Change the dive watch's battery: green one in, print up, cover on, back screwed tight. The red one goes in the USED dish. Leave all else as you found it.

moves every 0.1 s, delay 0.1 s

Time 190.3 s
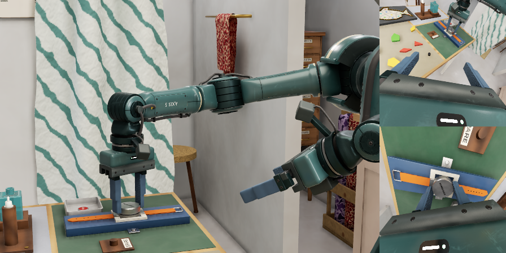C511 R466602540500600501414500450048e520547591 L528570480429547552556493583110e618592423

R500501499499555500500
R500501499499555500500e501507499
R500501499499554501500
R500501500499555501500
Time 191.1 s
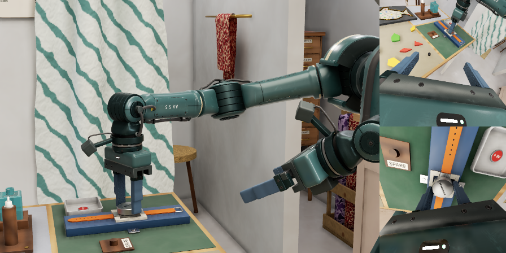C511 R466602540500600500452500588048e521551591 L528570479429547552556493583110e618592423

R500500500499555499500
R500501500499555500500
R500501500500555500500
R500501500500554499500
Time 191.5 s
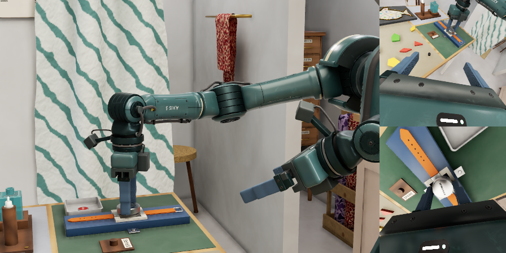C511 R466602540499600500529500596048e521552590 L528570479429547552556493583110e618592423

R500501500499555499500
R500501500499556500500e502509497
R500501500499556500500
R500501499499554500500
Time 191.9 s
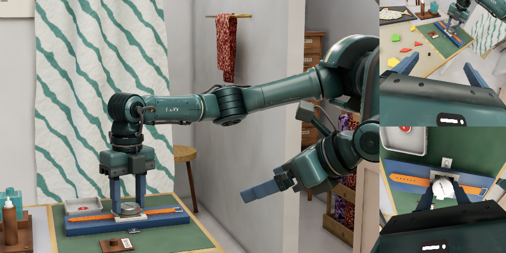C511 R466602540500600500589500546048e522555589 L528570479429547552556493583110e618592423

R500501499499554500500
R500501499499552500500
R500501500499542501500
R500501500499527501510
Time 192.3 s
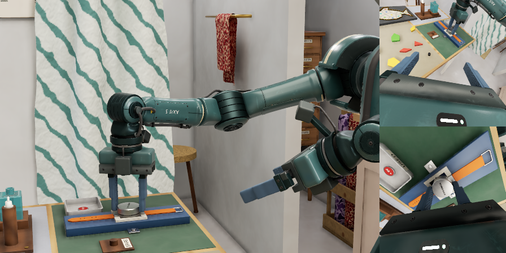C511 R466602540500600500596500472048e522557588 L528570479429547552556493583110e618592423

R500501500500514500509
R500500500500505500500
hold
hold
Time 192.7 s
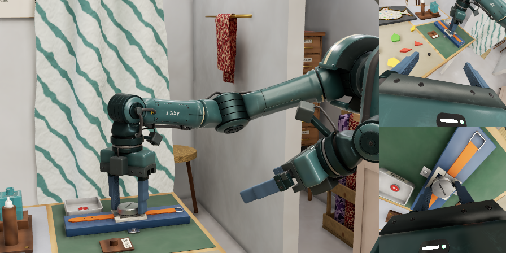C511 R466602540500600500589500455057e523557588 L528570479429547552556493583110e618592423

hold
R500500500500478500500
R500500500500456500500
R499500500501446501500
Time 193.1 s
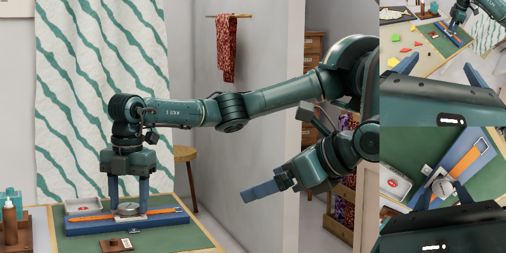C511 R466602540500600500599500483057e522556589 L528570479429547552556493583110e618592423

R499500500501445501500
R500500500500445500500
R500500500500445500500
R500500500501445501500
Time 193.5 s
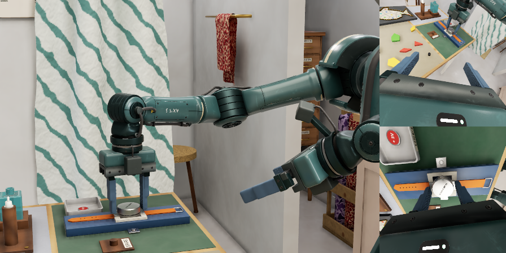C511 R466602540500600500580500559057e522554590 L528570479429547552556493583110e618592423

R500500500501446501500
R500500500500445500500
R500500500500445500500
R500499500501445500500
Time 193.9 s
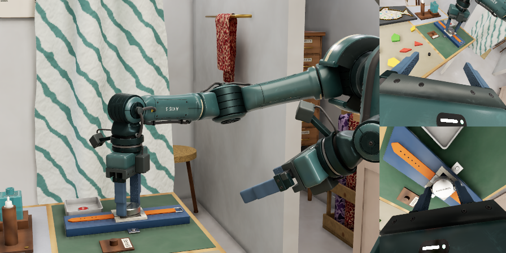C511 R466602540500600500514500599057e521552591 L528570479429547552556493583110e618592423

R500500500501446501500
R500500500500445501500
R500500500500445500500
R500500500501446500500
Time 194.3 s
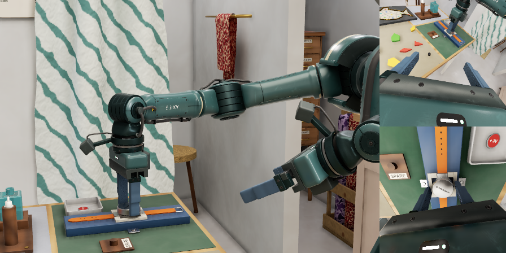C511 R466602540500600500439500579057e521550591 L528570480429547552556493583110e618592423

R500500499501445500500
R500500500500445500500
R500499500500445500500
R500500500500446501500
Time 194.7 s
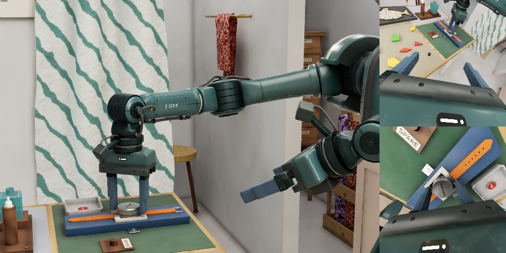C511 R466602540500600500401500512057e520548591 L528570479429547552556493583110e618592423

R500500500500445501500
R500500500501445500500e501501500
R500500500501446500500
R500501500501445500500
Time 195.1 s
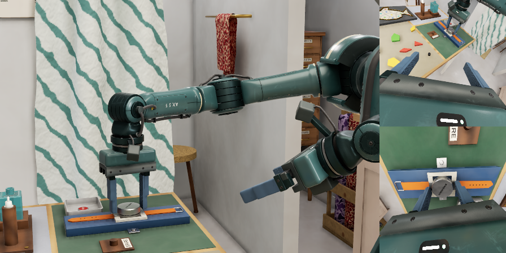C511 R466602539500600500422500437057e520548591 L528570479429547552556493583110e618592423

R500500501500445500500
R500500500500445500500
R499499500500445501500
R500500500501446501500
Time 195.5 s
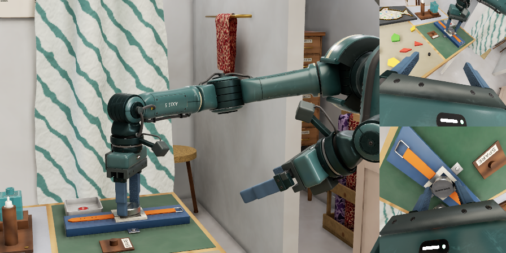C511 R466602540500600500492500400057e520546592 L528570479429547552556493583110e618592423

R500500500501448501500
R500500500501459500500
R500500500500472500479
R500500500500485500500
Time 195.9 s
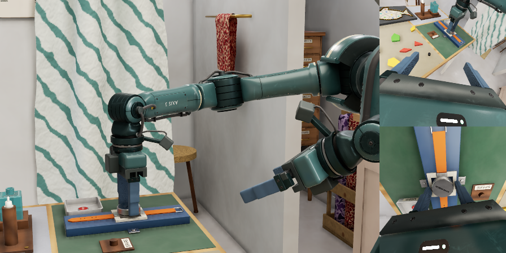C511 R466602540500600500550500413055e520546592 L528570479429547552556493583110e618592423

R500500500500494500500
hold
hold
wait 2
R500500500500522500500
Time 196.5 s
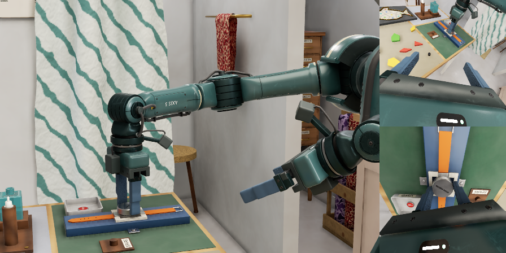C511 R466602540500600500554500416049e520545592 L528570479429547552556493583110e618592423

R500500500500544500500
R500500500499554499500
R500500500499555499500
R500500500499555500500
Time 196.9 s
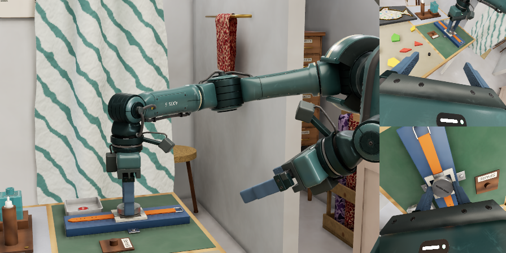C511 R466602540500600500497500400049e520546592 L528570479429547552556493583110e618592423

R500500499500555500500
R500500499499555499500
R500500499499555500500
R500500499499556500500
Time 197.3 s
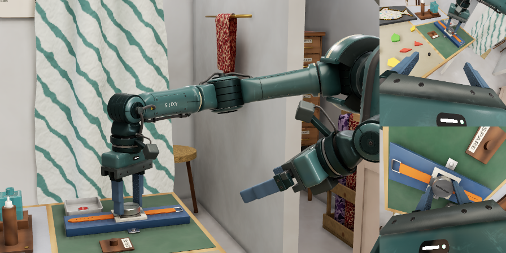C511 R466602540500600500426500433049e520547591 L528570479429547552556493583110e618592423

R500500499499554500500
R500500499499555500500e501507499
R500501499499555500500
R500501499499555500500
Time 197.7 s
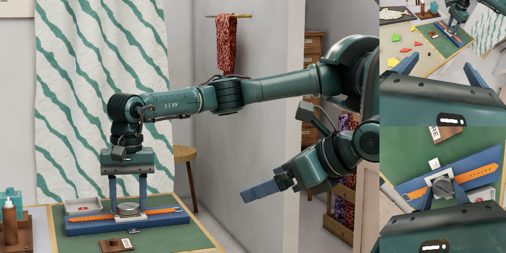C511 R466602540500600501400500507049e520549591 L528570479429547552556493583110e618592423

R500500499499554501500
R500500499499554501500
R500500500499555500500
R500500500499555500500
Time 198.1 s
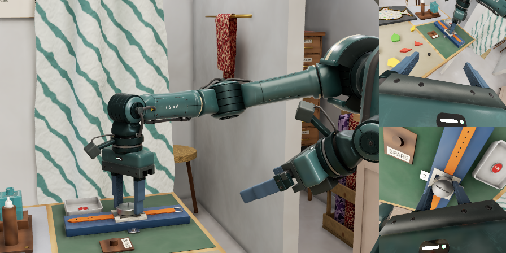C511 R466602540500600500435500576049e521551591 L528570479429547552556493583110e618592423

R500500500500555500500
R500501500499555500500
R500501499499554500500
R500501500499554499500
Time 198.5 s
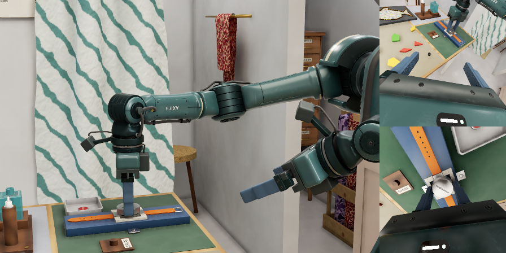C511 R466602540499600500509500600049e521552591 L528570479429547552556493583110e618592423

R500501500499556499500
R500501500499556500500
R500501500500555500500e502508497
R500501500500555500500
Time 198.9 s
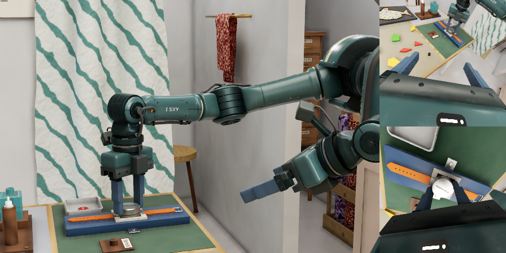C511 R466602540500600500578500563049e522554589 L528570479429547552556493583110e618592423

R500501500499555500500
R500501500499555501500
R499501500499552501500
R499501500499541501500
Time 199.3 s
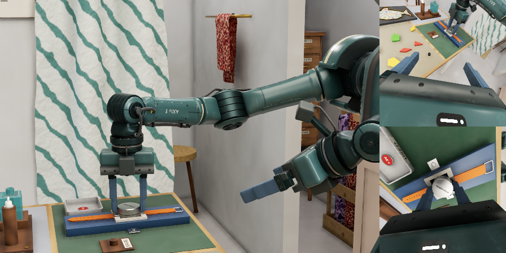C511 R466602540500600500599500489049e522556588 L528570479429547552556493583110e618592423

R500501500500528500510
R500501500500514500508
hold
R499499500500501501500
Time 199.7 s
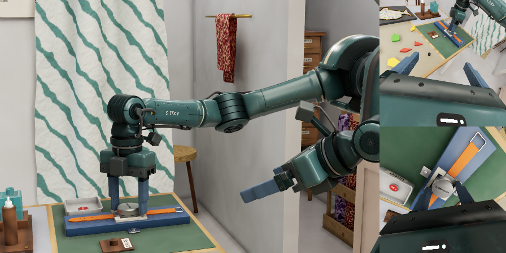C511 R466603540500600500589500455057e522557588 L528570479429547552556493583110e618592423

hold
hold
hold
R500500500500478500500
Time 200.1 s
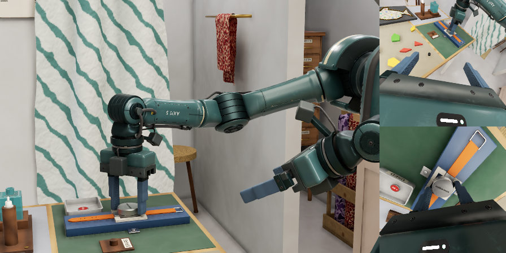C511 R466603540500600500589500454057e522557588 L528570479429547552556493583110e618592423

R500500500500456500500
R500500501500446500500
R500500500500445500500
R500500500501445501500
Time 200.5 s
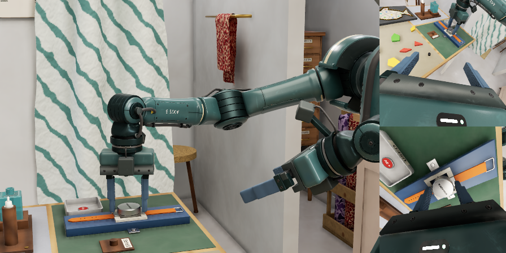C511 R466603540500600500597500523057e522555589 L528570479429547552556493583110e618592423

R500500500501446501500
R500500500500446500500
R500500500500445500500
R500500500500445501500
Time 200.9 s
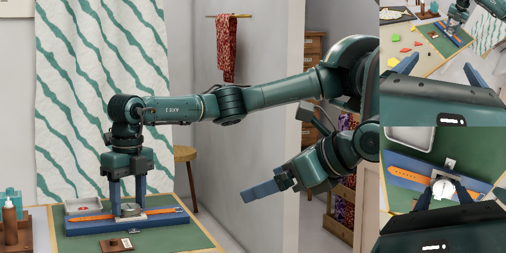C511 R466603540500600500552500585057e521553590 L528570479429547552556493583110e618592423

R500500500501445501500
R500500500501446500500
R500500500501446500500
R500500500500445500500
